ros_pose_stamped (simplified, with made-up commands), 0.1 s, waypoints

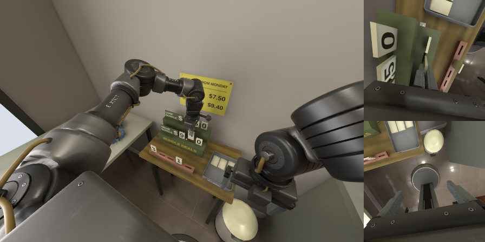R 313 -50 312, 0 0 -100, 0 -100 0, 110. L 595 245 155, 0 0 -100, -100 -4 0, 5. Base. Camera 124 41 683, 66 38 -65, 50 -87 0
right_pose: {position: {x: 0.3134, y: -0.0502, z: 0.3118}, orientation: {x: -1.000, y: 0.001, z: 0.000, w: 0.000}}
right_gripper: {position: 0.1100}
left_pose: {position: {x: 0.5953, y: 0.2453, z: 0.1549}, orientation: {x: -0.720, y: 0.694, z: 0.001, w: 0.000}}
left_gripper: {position: 0.0050}
base: {forward: 0.0000, left: 0.0000, turn_left: 0.000}

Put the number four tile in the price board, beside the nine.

right_pose: {position: {x: 0.3126, y: -0.0492, z: 0.3114}, orientation: {x: -1.000, y: 0.001, z: 0.000, w: 0.000}}
left_pose: {position: {x: 0.5987, y: 0.2438, z: 0.1443}, orientation: {x: -0.723, y: 0.691, z: -0.001, w: -0.002}}
left_gripper: {position: 0.0061}
base: {forward: 0.0001, left: 0.0000, turn_left: 0.000}
